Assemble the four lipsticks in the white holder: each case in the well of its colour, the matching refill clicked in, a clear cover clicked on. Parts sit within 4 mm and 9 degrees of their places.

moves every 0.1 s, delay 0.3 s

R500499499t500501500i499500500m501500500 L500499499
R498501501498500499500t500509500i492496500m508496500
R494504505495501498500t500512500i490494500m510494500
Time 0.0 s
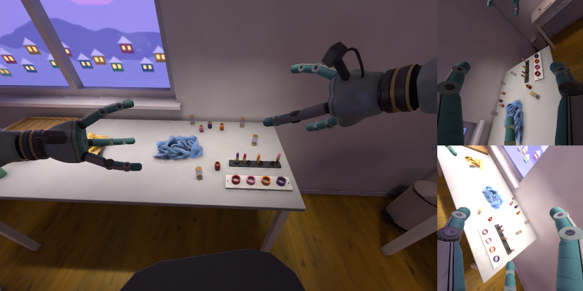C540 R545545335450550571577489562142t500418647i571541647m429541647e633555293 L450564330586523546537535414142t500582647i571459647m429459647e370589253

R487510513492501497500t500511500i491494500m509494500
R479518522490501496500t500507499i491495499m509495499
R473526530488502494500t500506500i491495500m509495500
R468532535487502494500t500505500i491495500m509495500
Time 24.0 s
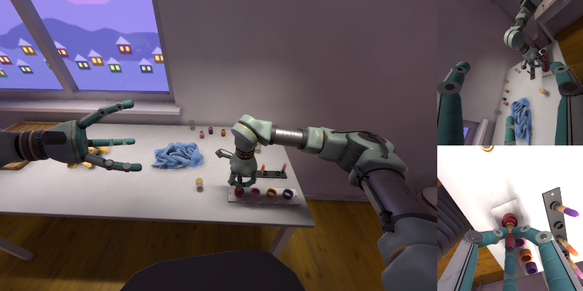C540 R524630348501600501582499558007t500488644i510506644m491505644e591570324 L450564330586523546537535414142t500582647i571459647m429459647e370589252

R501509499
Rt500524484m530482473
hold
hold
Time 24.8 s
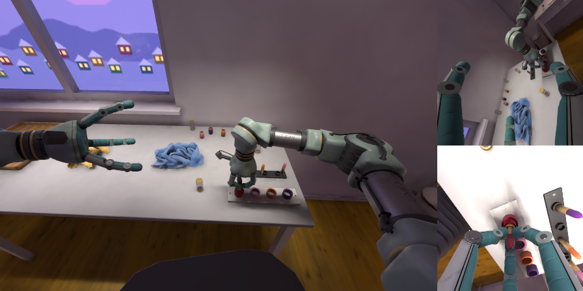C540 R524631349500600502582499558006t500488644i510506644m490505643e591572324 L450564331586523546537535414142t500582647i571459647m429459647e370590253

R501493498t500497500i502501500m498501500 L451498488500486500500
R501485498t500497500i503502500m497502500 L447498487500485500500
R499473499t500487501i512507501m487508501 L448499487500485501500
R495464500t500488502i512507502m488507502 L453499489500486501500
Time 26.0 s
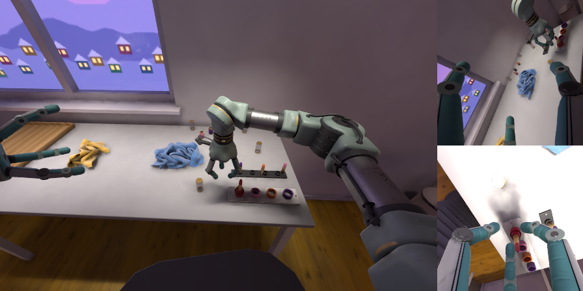C540 R505618351501600500582499558042t500471647i525515646m475515647e574563329 L414564324565523573564534432142t500582647i571459647m429459647e363582219

R476517503
R488514501
R496507500
hold
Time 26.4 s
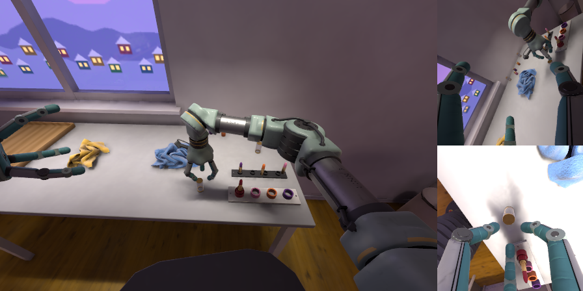C540 R487625354501600500582499558043t500471647i525515646m474515647e555566330 L414564323565523572564535432142t500582647i571459647m429459647e363582219

hold
hold
L501499498
hold
hold
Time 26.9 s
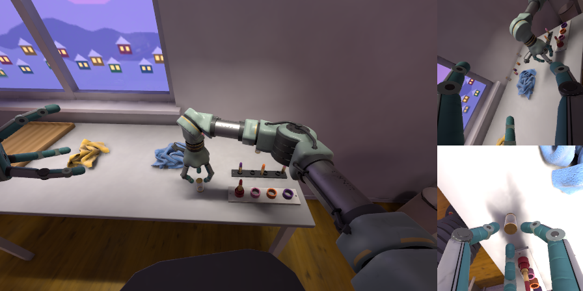C540 R485628354500600500582500558043t500471647i525515646m474515647e551568330 L414564323565523572564535432142t500582647i571459647m429459647e363582219

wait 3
L502497498
L503497497
hold
L502498498
hold
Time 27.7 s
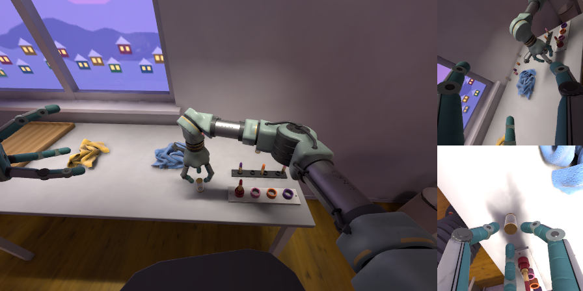C540 R485628354500600500582500558043t500471647i525515646m474515647e551568330 L414564323565523572564535431142t500582647i571459647m429459647e363582219

hold
R501503499
R501508500e498510498
R502514500e497514498
R501516499
R501515499
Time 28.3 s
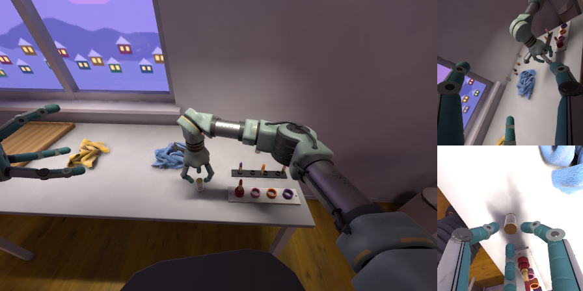C540 R485628354500600500582500558043t500471647i525515646m474515647e551569330 L415564323565523572564535431142t500582647i571459647m429459647e363582219

R501512499
R501506499
R501502499
hold
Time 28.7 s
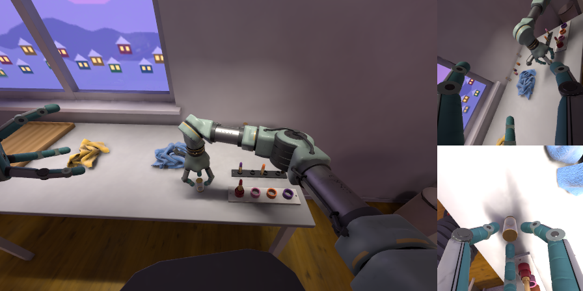C540 R485634354500600500582500558043t500471647i525515646m474515647e551573329 L414564323565523572564535431142t500582647i571459647m429459647e363582219

hold
hold
hold
hold
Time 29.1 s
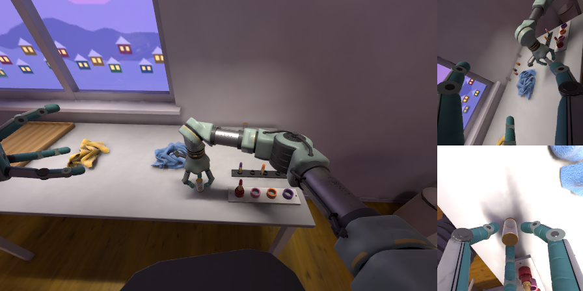C540 R485636354500600500582500558043t500471647i525515646m474515647e551574329 L415564323565523572564535432142t500582647i571459647m429459647e363582219

Rt500508500i494496500m507496500
Rt500512500i491494500m510494500
Rt500511500i490494500m510494500
R501497499t500504498i495497498m506497497
R501492499t500513493i484491491m517490490
R502485498t500522488i473485482m527484481
R506472498t500527485i468482476m532481476
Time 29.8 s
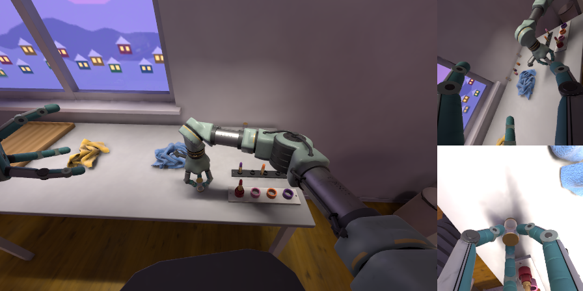C540 R485636354500600500582500558024t500481647i518510647m482510647e551574329 L414564323565523572564535432142t500582647i571459647m429459647e363582219

R513461497t500528483i466481473m534480473
R525455495
R536455493t500527483i467481474
R546459492m533480474e545478499
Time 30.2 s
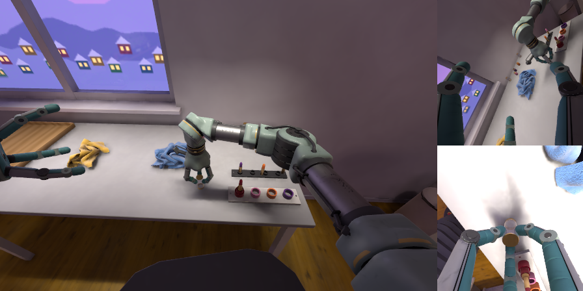C540 R486629354500600500582500558020t500483645i516509645m484509645e552571329 L415564323565523572564535431142t500582647i571459647m429459647e363582219

R552465490t500526484m532480475e549483496
R556473489e550488493
R556479490
R551488491
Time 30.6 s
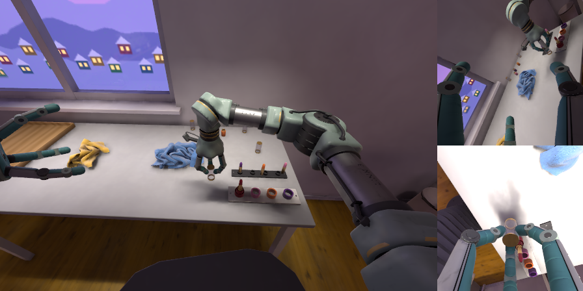C540 R499614352500600501582500558020t500483645i517509645m484510645e564561331 L415564323565523572564535431142t500582647i571459647m429459647e363582219

R543495492
R529502494
R517506496
R507505498i467482475
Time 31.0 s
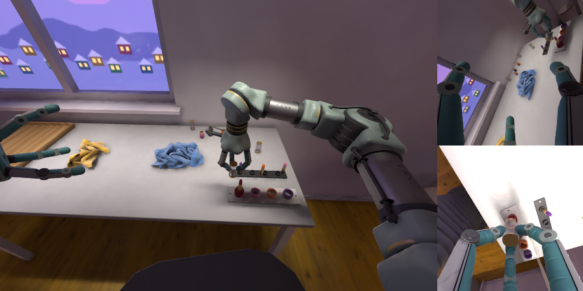C540 R518607349500600500582500558020t500483645i516509645m484509645e583557327 L414564323565523572564535432142t500582647i571459647m429459647e363582219

hold
hold
hold
R501501499
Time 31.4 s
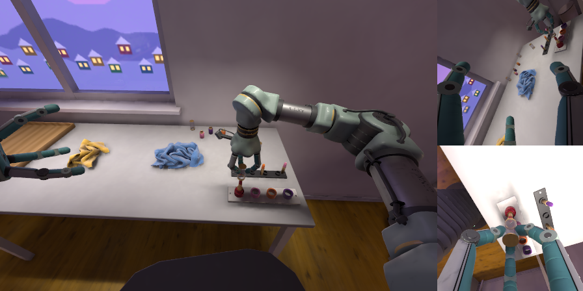C540 R524609348500600500582500558020t500483645i516509645m484509645e590558325 L414564323565523572564535432142t500582647i571459647m429459647e363582219

R501503498
R501507498
R501510499
R501516499
R501520499
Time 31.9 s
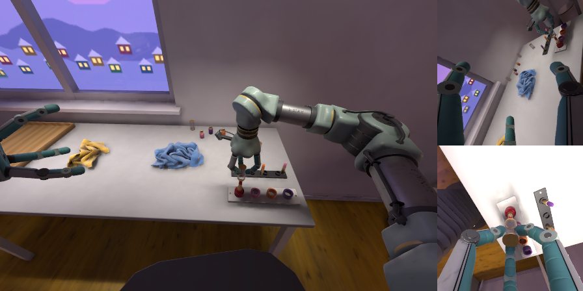C540 R524610348500600500582500558020t500483645i516509645m484509645e590558325 L414564323565523572564535432142t500582647i571459647m429459647e363582219

R502519499
R502514499
R501507499
R501502499
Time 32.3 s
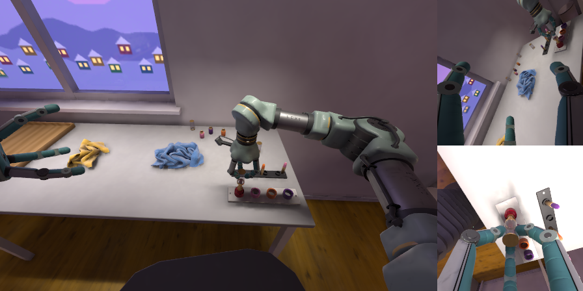C540 R524617348500600500582500558020t500483645i516509645m484509645e591562325 L414564323565523572564535432142t500582647i571459647m429459647e363582219

hold
R501499499
hold
hold
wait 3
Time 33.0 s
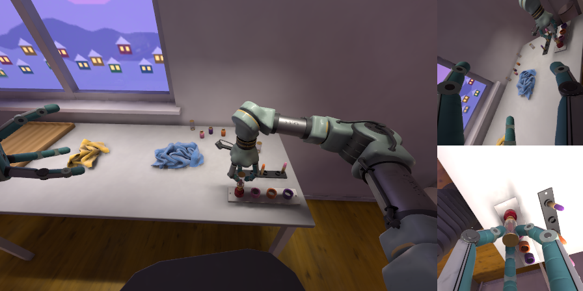C540 R524620348500600500582500558020t500483645i516509645m484509645e591564325 L414564323565523572564535432142t500582647i571459647m429459647e363582219

R501500499
R500501499
R500502499
R500503499
R501504499
R501504499
R501504499
